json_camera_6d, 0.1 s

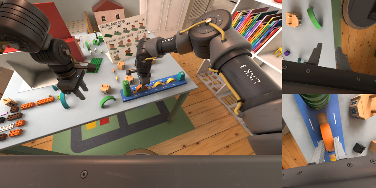R 7 -62 715, -5 48 88, -33 -84 43, 24. L -259 -4 480, 0 57 82, 0 82 -57, 36. Base. Head 0 55. Camera 623, 0 -57 -82
{"right": {"position": [0.007, -0.062, 0.715], "rotation": [-0.942, 0.269, -0.201, -0.331, -0.838, 0.434], "gripper": 0.024}, "left": {"position": [-0.259, -0.004, 0.480], "rotation": [1.000, -0.003, 0.003, 0.004, 0.821, -0.571], "gripper": 0.036}, "base": [0.000, 0.000, 0.000], "head": [-0.001, 0.960]}

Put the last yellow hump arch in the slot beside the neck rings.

{"right": {"position": [0.007, -0.057, 0.724], "rotation": [-0.942, 0.269, -0.202, -0.332, -0.838, 0.433], "gripper": 0.000}, "left": {"position": [-0.259, -0.004, 0.480], "rotation": [1.000, -0.003, 0.003, 0.004, 0.821, -0.571], "gripper": 0.036}, "base": [0.000, 0.000, 0.000], "head": [-0.002, 0.960]}
